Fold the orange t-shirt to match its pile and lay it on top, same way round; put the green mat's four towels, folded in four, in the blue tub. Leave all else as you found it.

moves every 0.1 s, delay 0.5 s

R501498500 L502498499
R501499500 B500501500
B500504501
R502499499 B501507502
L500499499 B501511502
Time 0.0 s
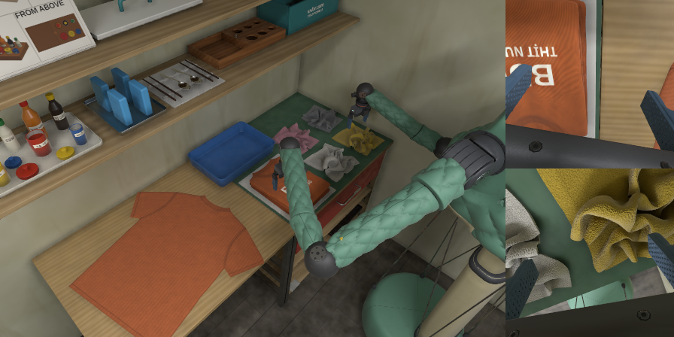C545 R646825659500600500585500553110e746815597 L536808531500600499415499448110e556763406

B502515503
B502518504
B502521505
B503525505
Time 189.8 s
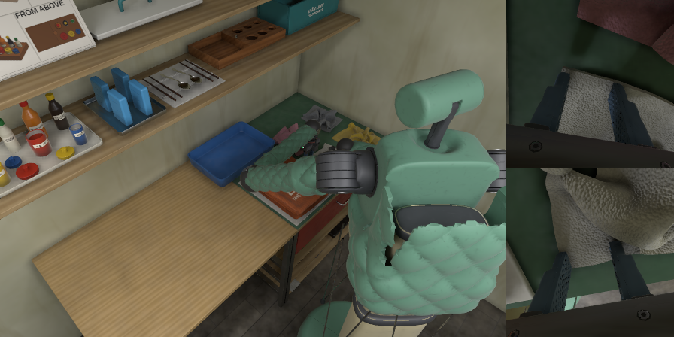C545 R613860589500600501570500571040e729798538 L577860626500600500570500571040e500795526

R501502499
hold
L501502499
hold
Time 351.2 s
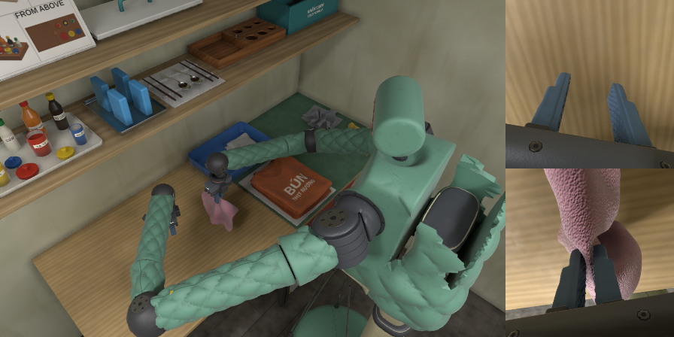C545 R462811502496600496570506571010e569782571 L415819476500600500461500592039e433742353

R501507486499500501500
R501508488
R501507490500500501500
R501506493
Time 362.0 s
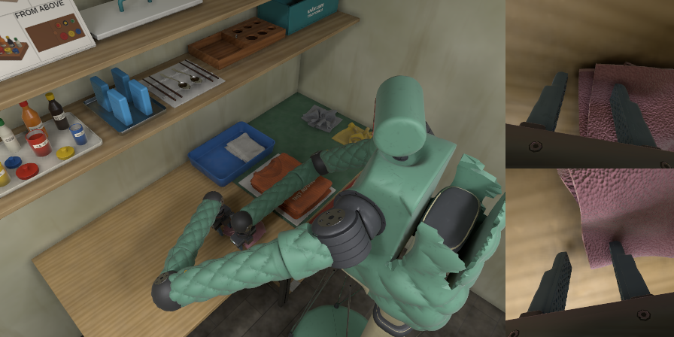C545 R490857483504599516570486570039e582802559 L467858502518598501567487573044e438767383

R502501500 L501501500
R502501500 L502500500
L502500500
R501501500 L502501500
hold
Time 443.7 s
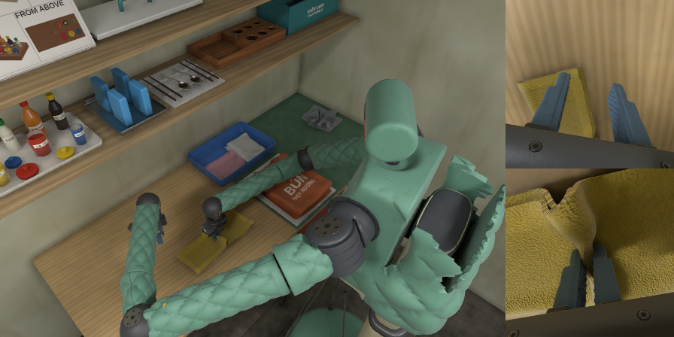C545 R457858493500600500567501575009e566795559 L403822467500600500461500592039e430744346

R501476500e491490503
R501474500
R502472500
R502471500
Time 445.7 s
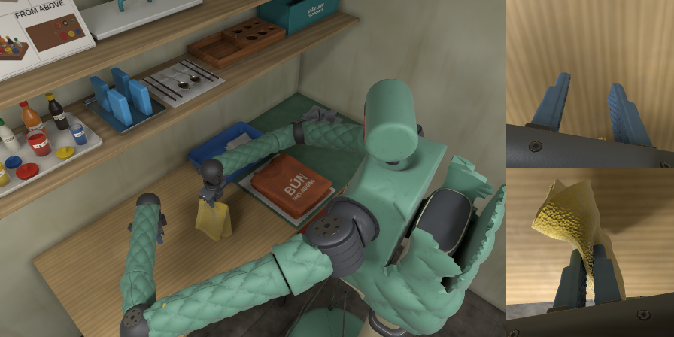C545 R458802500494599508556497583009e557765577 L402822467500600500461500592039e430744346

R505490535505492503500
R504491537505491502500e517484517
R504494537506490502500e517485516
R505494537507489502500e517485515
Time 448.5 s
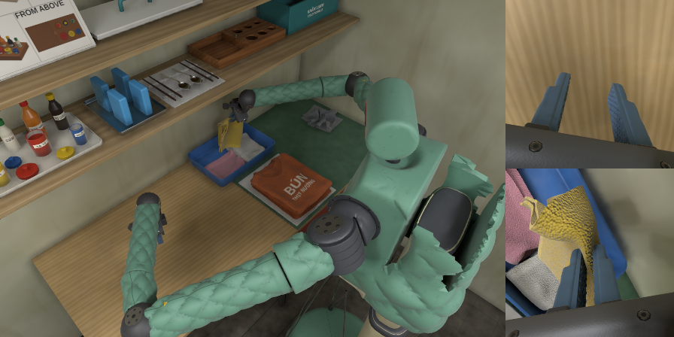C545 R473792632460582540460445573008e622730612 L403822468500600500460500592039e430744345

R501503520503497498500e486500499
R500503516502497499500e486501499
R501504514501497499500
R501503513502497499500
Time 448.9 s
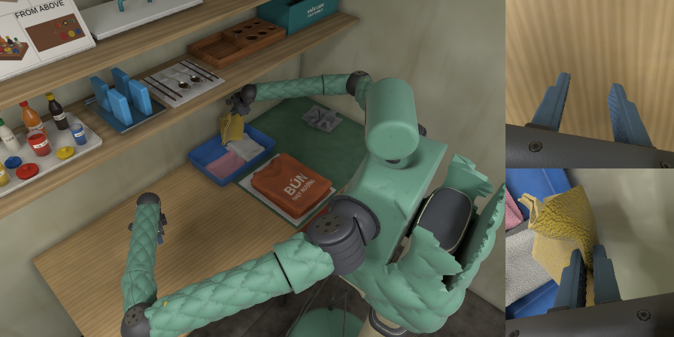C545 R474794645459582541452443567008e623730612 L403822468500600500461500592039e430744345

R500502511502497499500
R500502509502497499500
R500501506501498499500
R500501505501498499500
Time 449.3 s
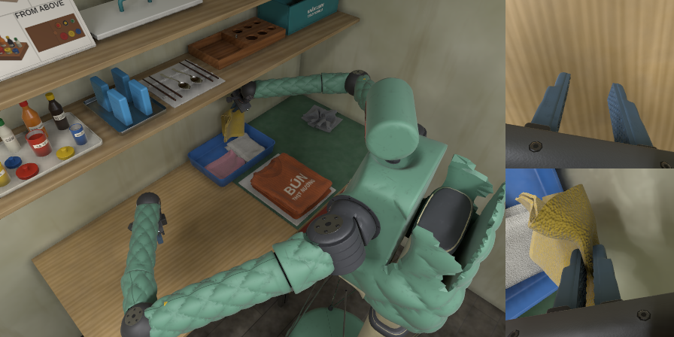C545 R474796655459582541447442562008e621729612 L403822468500600500461500592039e430744345

R500501504
R500500502501499499500
R500499501
hold
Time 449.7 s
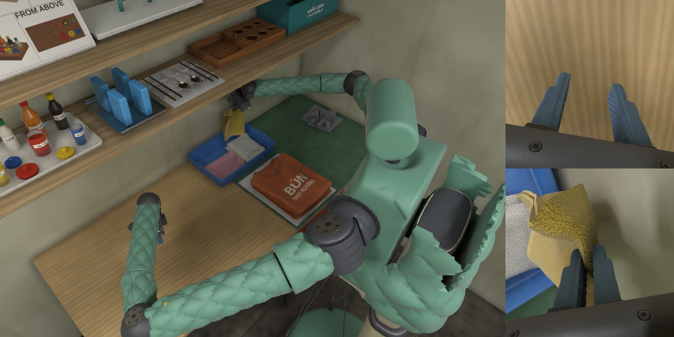C545 R474798660459581541444442559008e620729612 L403821468500600500461500592039e430744345

R501498500500499500500
R501498499
hold
hold
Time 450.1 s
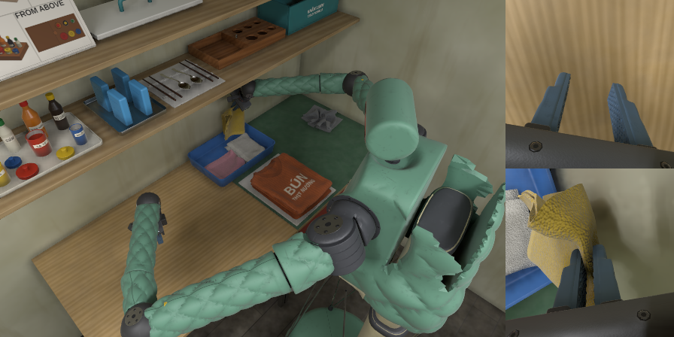C545 R474799662459582541443442558008e619730612 L403822468500600500461500592039e430744345

hold
hold
R501498498
hold
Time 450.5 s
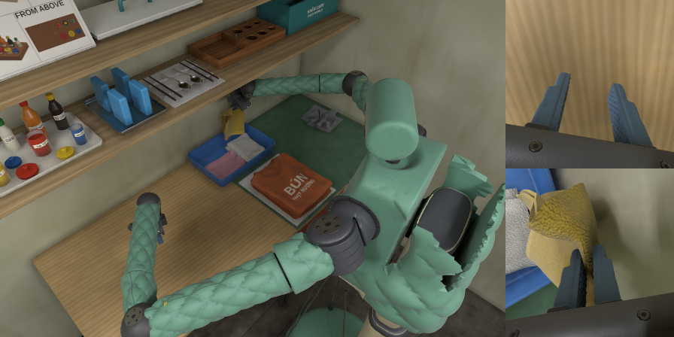C545 R473799662459582540442442558008e619730612 L403822468500600500461500592039e430744345

hold
hold
hold
hold
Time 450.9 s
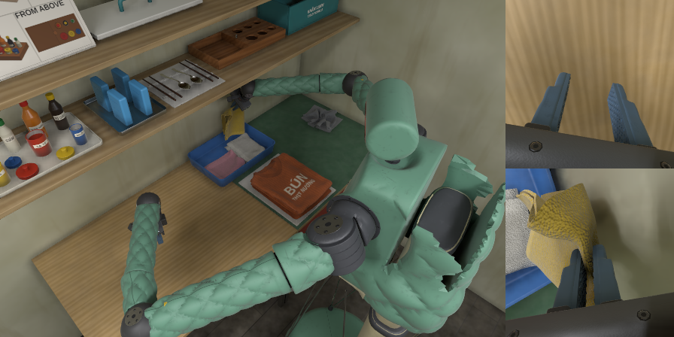C545 R473799662459582540442442558008e619730612 L403822468500600500461500592039e430744345

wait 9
R501499498
R501501498
R502504498
R502506499
R502509499
R500510499501499499500
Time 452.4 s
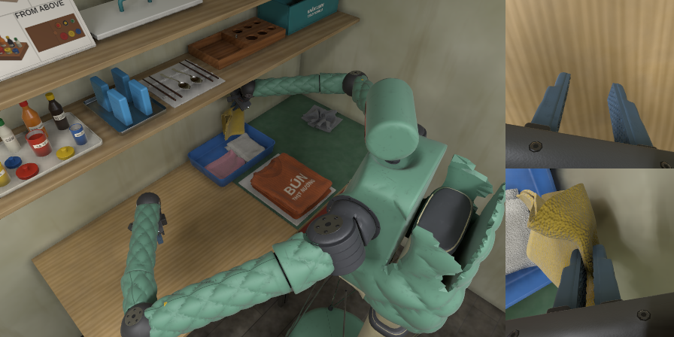C545 R473799662459582540442442558008e619730612 L403822468500600500461500592039e430744345

R496512503
R492512507
R495514505
R500516499
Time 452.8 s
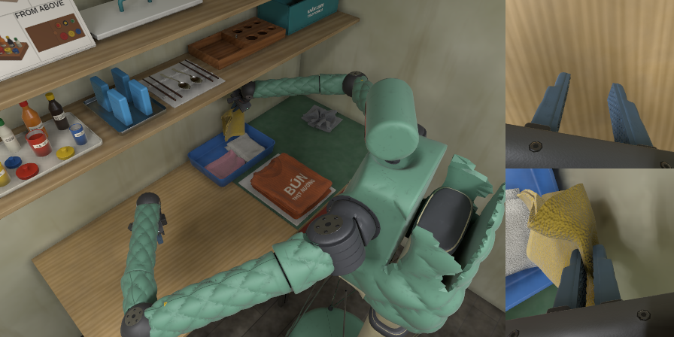C545 R474802662459582540442442558008e619731612 L403822468500600500461500592039e430744345

R508517493
R513517488
R516517486e502508498
R516518485500500500500e501508498
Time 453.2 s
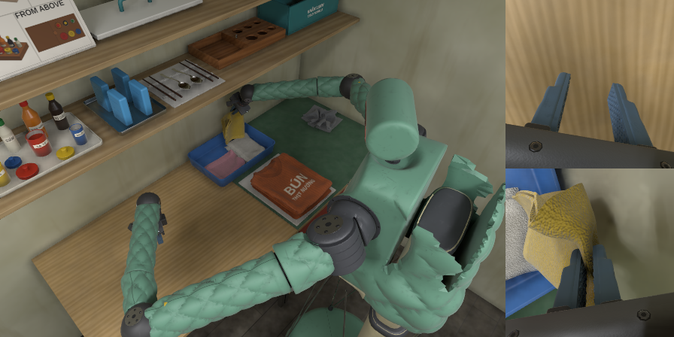C545 R471808664459582540441443557008e615734611 L403822468500600500460500592039e430744345

R517518484e503509498
R517517483
R518516482
R519518480
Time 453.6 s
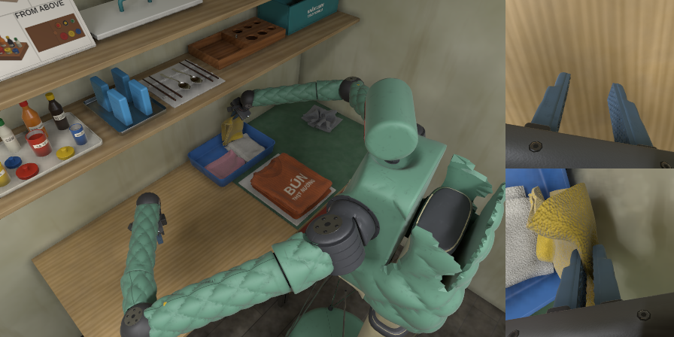C545 R474815662459582541442442557008e617737610 L403822468500600500461500592039e430744345

R521518480
R522520479
R521519480
R521519480
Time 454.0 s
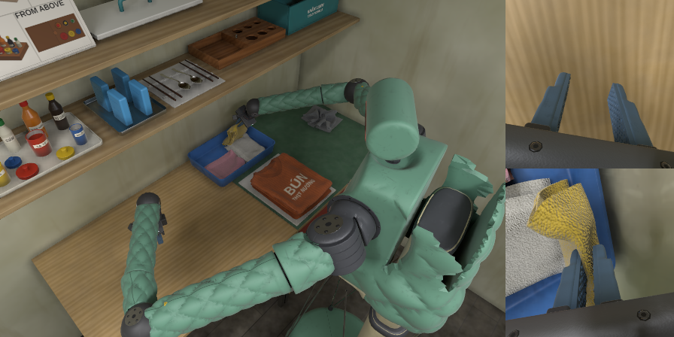C545 R481824654459582541442442558008e625740610 L403822468500600500460500592039e430744345

R519515481e506507498
R517513482501499501500e505506498
R515510485e504506498
R513509487501500501500e502506498
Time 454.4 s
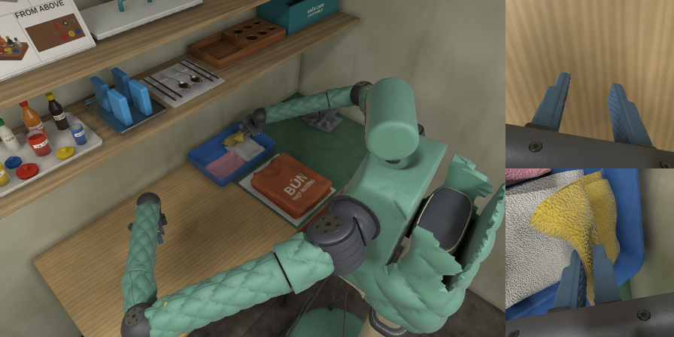C545 R490833645459582541442442558008e632743609 L403821468500600500461500592039e430744345

R510506490501500501500e500507498
R508504492e499506498
R506502494501499500500
R503500496
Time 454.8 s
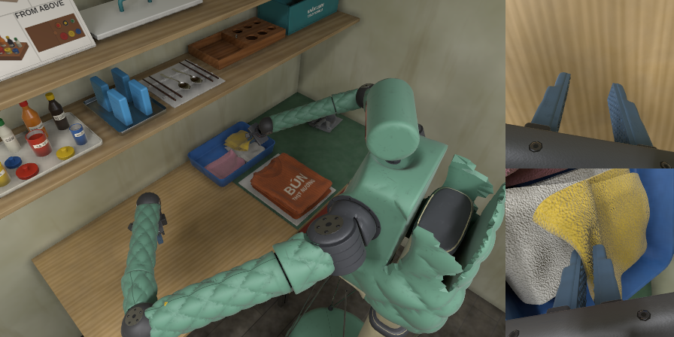C545 R497839639459581541442442557008e637744608 L403822468500600500460500592039e430744345

R502499498
hold
hold
hold
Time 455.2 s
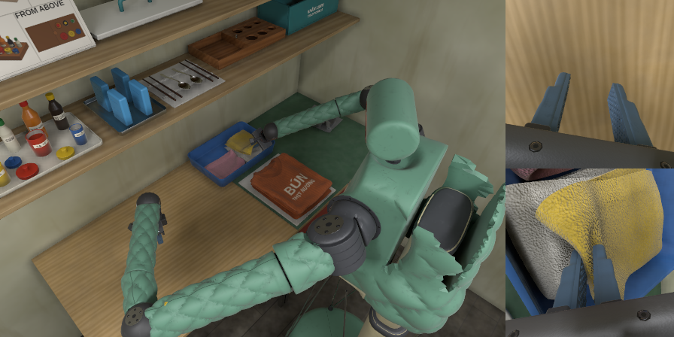C545 R501843634458580542443440556008e641746608 L403821468500600500460500592039e430744345

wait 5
R500498500501500500504
R499498500500500500510
R498498501500500500505
R498497502500500500508
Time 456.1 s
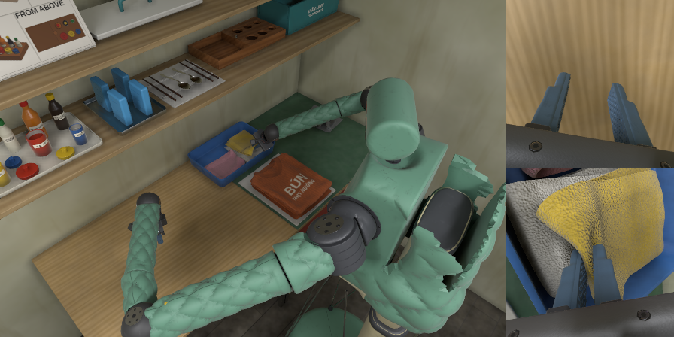C545 R502843634457580542443440556008e641746608 L403822468500600500461500592039e430744345

R499496501
R500495500500500501518
R502492498
R504489496
R507484493
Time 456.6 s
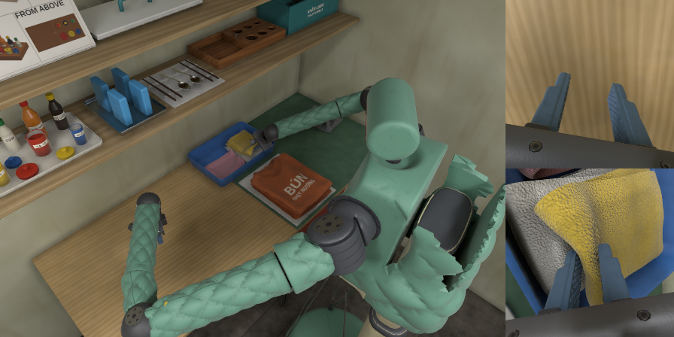C545 R501843634458580542443440556015e640746608 L403822468500600500460500592039e430744345

R509481491500500500506
R510478490
R510479490
R508483491
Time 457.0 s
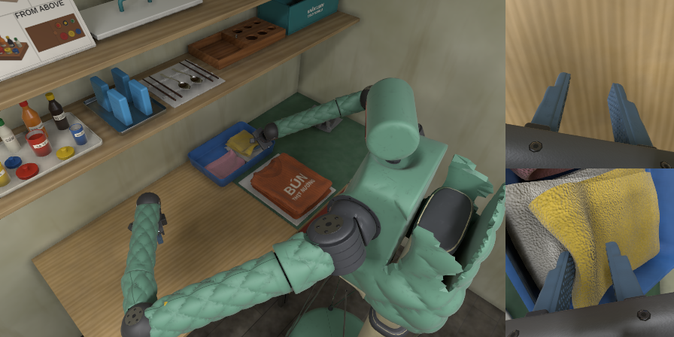C545 R501841634457580542443440556033e642745608 L403822468500600500461500592039e430744345

R505489494
R503494497
hold
hold
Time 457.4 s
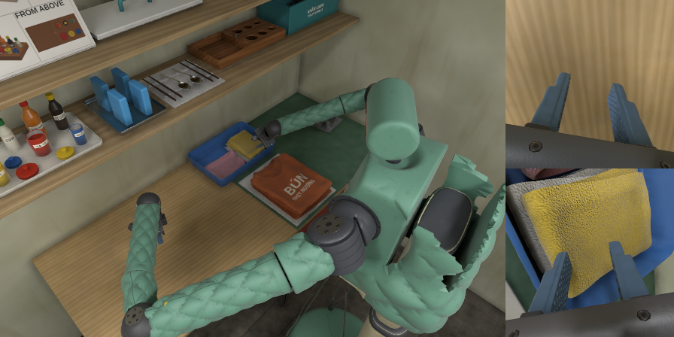C545 R505833631457580542444440556039e648741608 L403821468500600500460500592039e430744345

hold
R501498499 L500498500
L497498503
L492497509501501501500e498509517
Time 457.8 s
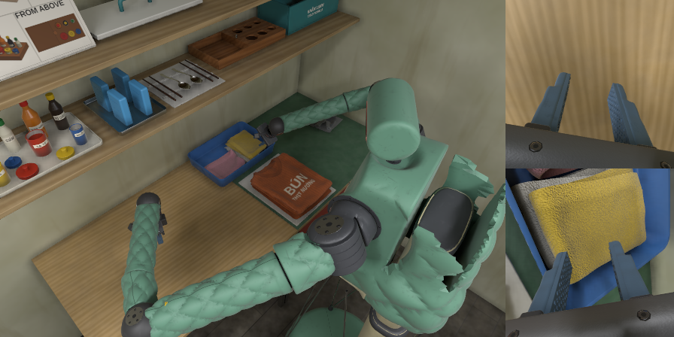C545 R506829629457580542443440556039e649740608 L403821468500600500460500592039e430744345

L487496516501503502500e498515523
L483496522500504503500e498518530
L480496527500504503500e498520536
L478496531501504502500e500523540
L478497531501503502500e502526543
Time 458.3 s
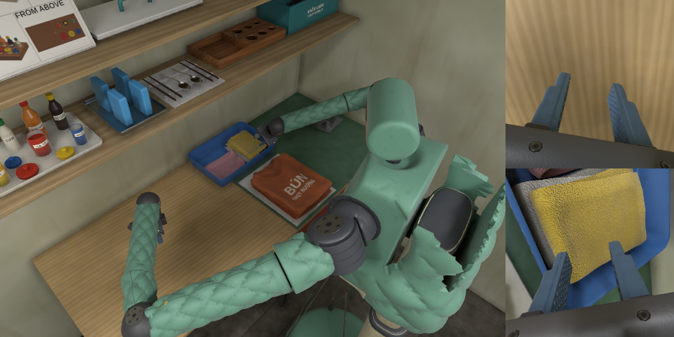C545 R507829629457580542443440556039e649740608 L402821468500600500460500592039e430744346

L478499531500503502500e504528546
L481501529500504501500e506528546
L484504526500503500500e508527545
L487505523500503499500e509524543
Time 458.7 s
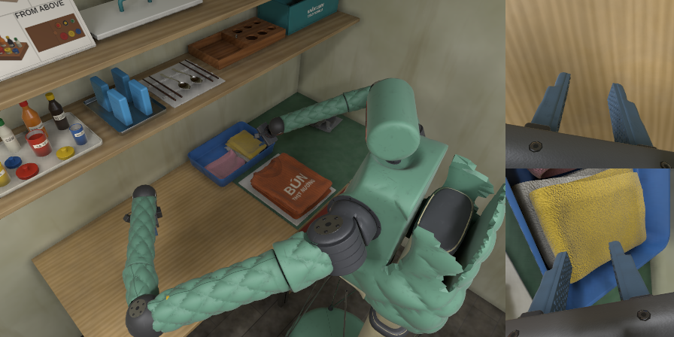C545 R507829629457580542443440556039e649740608 L394820480496600501466498594039e430753359

L491508517500502498500e510522539
L494508514500502498500e510519535
L496508510499501499500e508515530
L498505506499501499500e506510524
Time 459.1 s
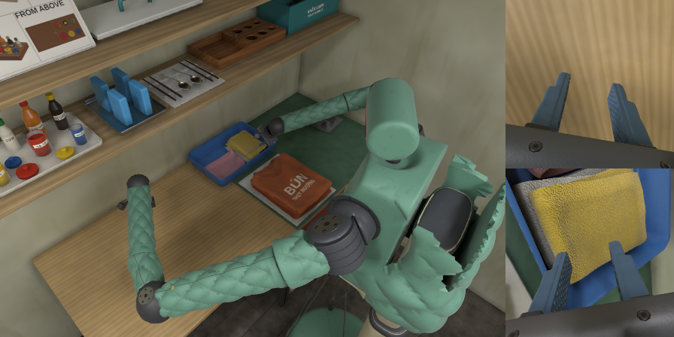C545 R507830629457580542443440556039e649740608 L386820492496600501470498595039e431761371

L500502503e504506518
hold
hold
hold
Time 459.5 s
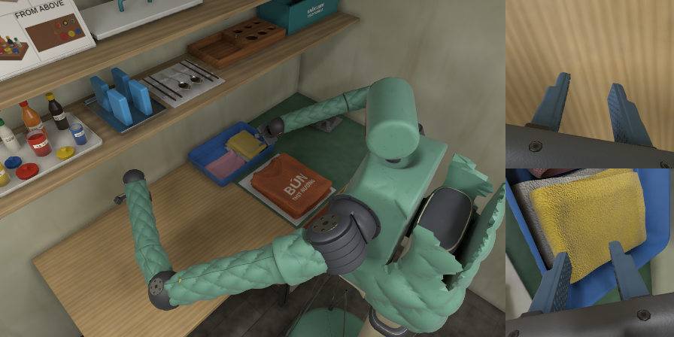C545 R507829629457580542443440556039e649740608 L381823501499600501474499596039e435770384

hold
hold
L500499498
L499499498
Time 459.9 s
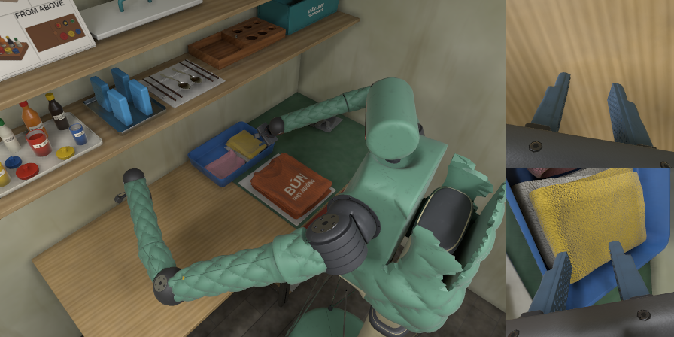C545 R507829629457580542443440556039e650740608 L381825503500600500475500597039e437773388

hold
L500499498
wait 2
R500498499
R498498498
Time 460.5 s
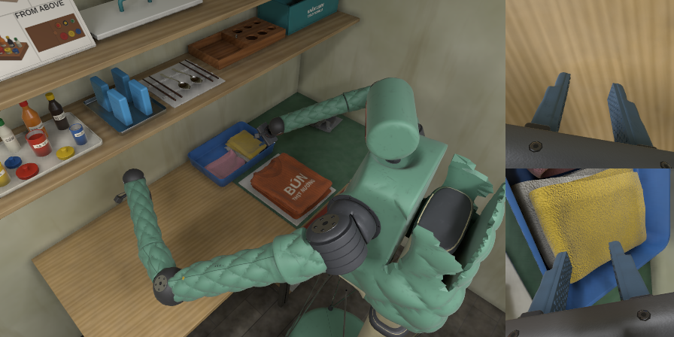C545 R507829629457580542443440556039e650740608 L381826503500600500475500597039e437773388

R495498497500501500500
R491498496500502500500
R487499496500502500500
R484499495499502500500
R481498493499503500500
R478498491499503500500
R474498489498503500500
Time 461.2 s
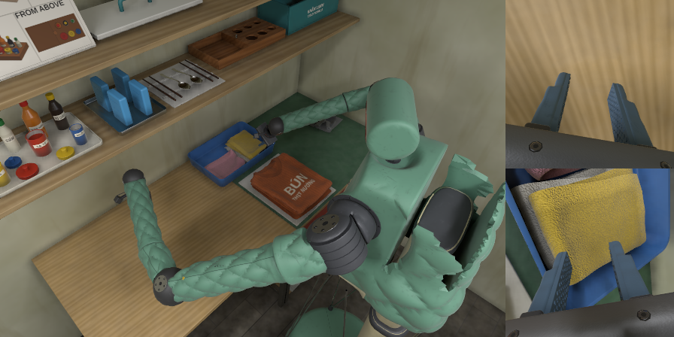C545 R505829629457580542444440557039e647741608 L381825503500600500474500597039e437773388

R472499488498504500500
R470499486497505500500e462519494
R467499483497505500500e460522492
R466498481497505500500e457521491
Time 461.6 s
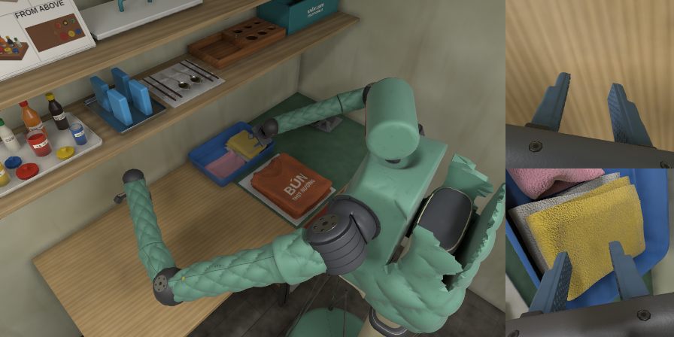C545 R499830627459580543446441559039e642743608 L380826503500600500475500597039e437773388

R465499479496506499500e455521489
R464499476496506499500e453520487
R463499473496506500500e453520485
R463498471495506500500e452520483
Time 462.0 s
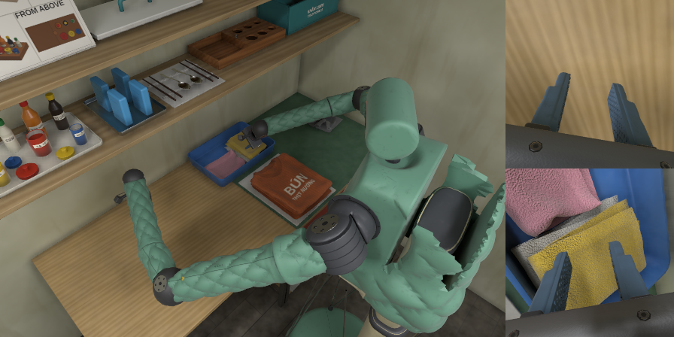C545 R485830622462582542450443566039e626750607 L380826503500600500475500597039e437773388

R463498468494507499500e450520480
R465498467494507498500e451519478 L501498499
R465498463494506498500e451520476
R467498462494506498500e452519474
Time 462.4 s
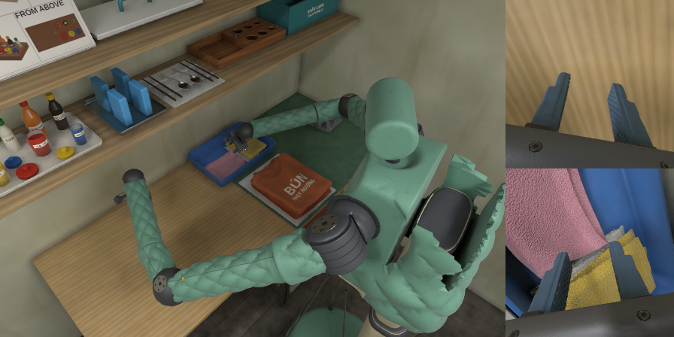C545 R469830614466585540455448573039e610757603 L380826503500600500475500597039e437773388

R469498460493506498500e453518472
R470497457492506497500e453517469
R473498458493506497500e455515469
R474497457493506497500e456513468
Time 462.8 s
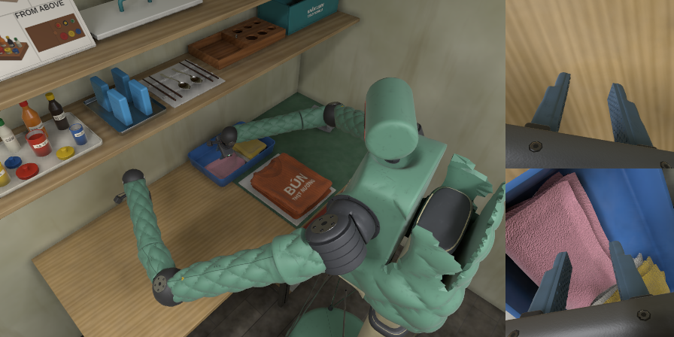C545 R454830602471589536461455580039e596763597 L380826503500600500475500597039e437773388

R476497456493505496500e458513466
R479497457493505496500e460511466
R482497458493505496500e463510467
R484496458493504496500e465508467
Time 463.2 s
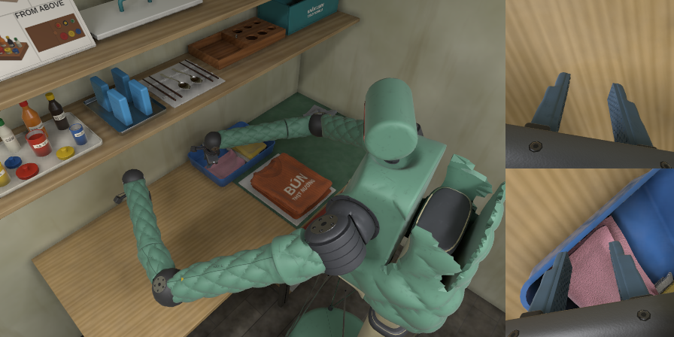C545 R440830585477593529468465588039e579770587 L380826503500600500475500597039e437773388

R486496460493503496500e468507468
R488495463494503496500e470505469
R490496465494503496500e472504470
R491495468495502496500e474502472
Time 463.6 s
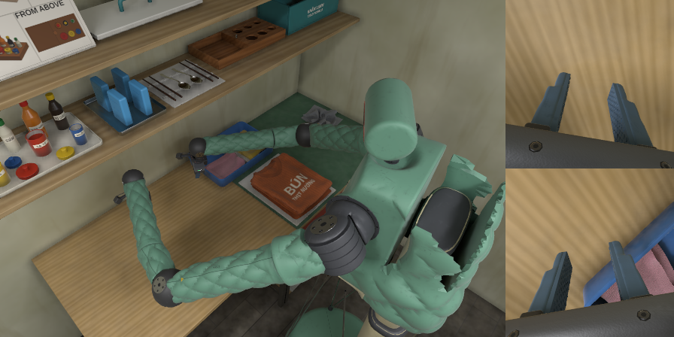C545 R428830565485597519474478594039e560777573 L380826502500600500475500597039e437773388

R494496471496502497500e477502474
R495496474496502497500e480501476
R496496478496501497500e481500478
R498497482497501498500
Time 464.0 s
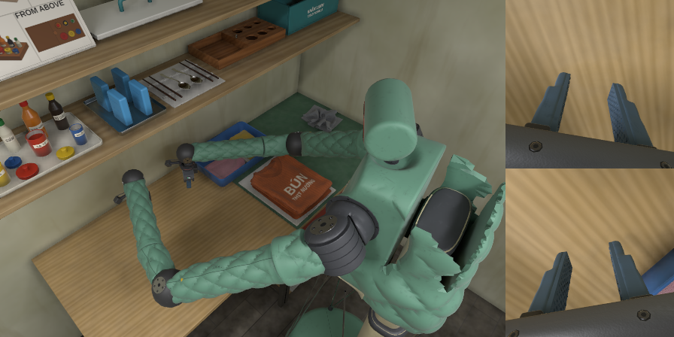C545 R422829549492599511477488597039e552779564 L380826502500600500475500597039e437773388

R499497485498501499500
R499497491499501499500
R500497495499500499500
hold
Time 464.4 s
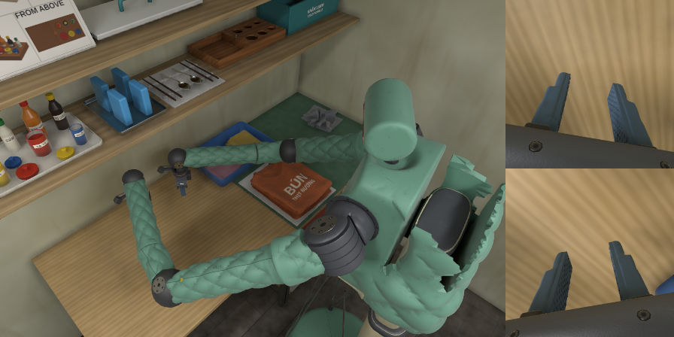C545 R418827536497600504480496598039e545781555 L380826502500600500475500597039e437773388

hold
hold
hold
hold
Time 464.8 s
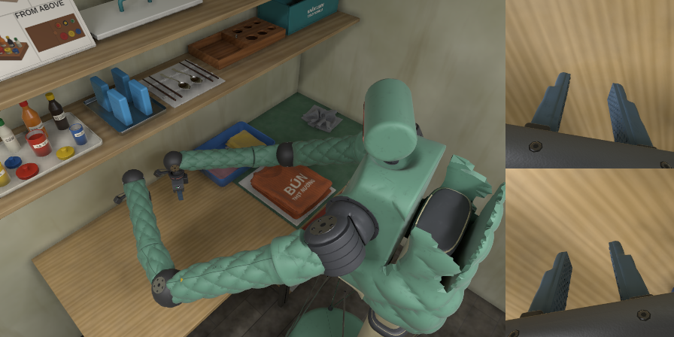C545 R416827530500600501482499598039e542782551 L380826502500600500475500597039e437773388

R502498501
hold
R502499501
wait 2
R502498500 B500500499
B501498494
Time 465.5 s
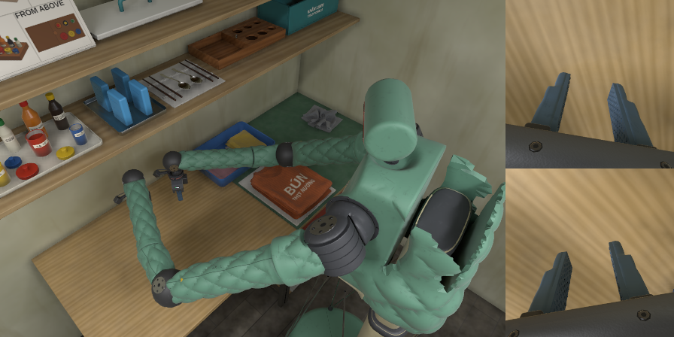C545 R416827530500600500481500598039e541781551 L380826502500600500475500597039e437773388

B503495486
B505491476
B507487466
B509484457
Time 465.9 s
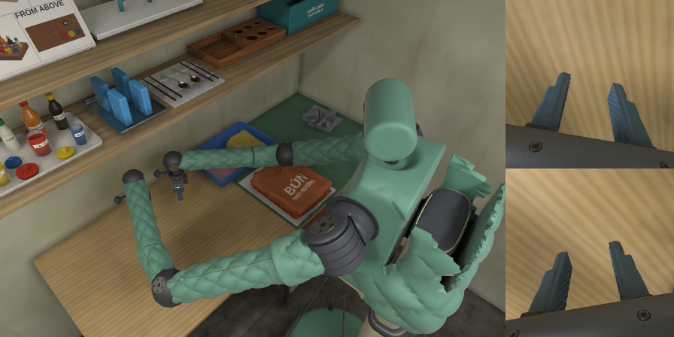C545 R416827530500600500481500598039e542781551 L380826502500600500475500597039e437773388

B510481448
B511478440
B513475435
B514473429
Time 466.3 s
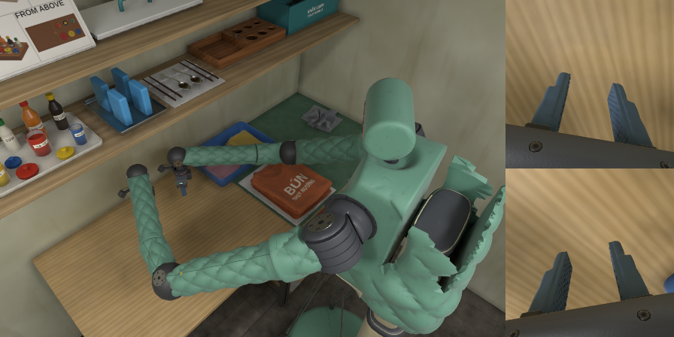C545 R423827543500600500487500599039e552782559 L385826517500600500480500598039e436773405

B514471423
B514470420
B515470421
B515470419
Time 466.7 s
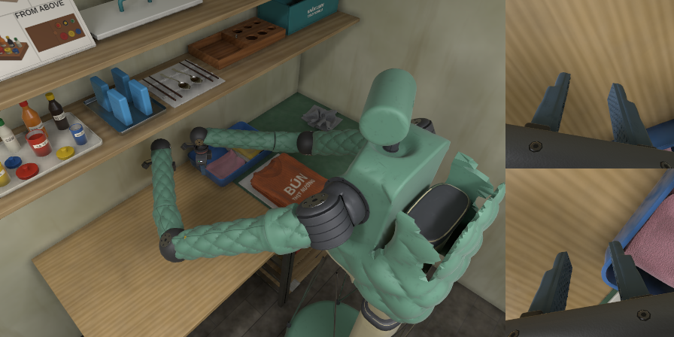C545 R447827581500600500503500600039e579782577 L406826562500600500496500600039e438773444

B515470419
B515470420
B514472426
B513473428
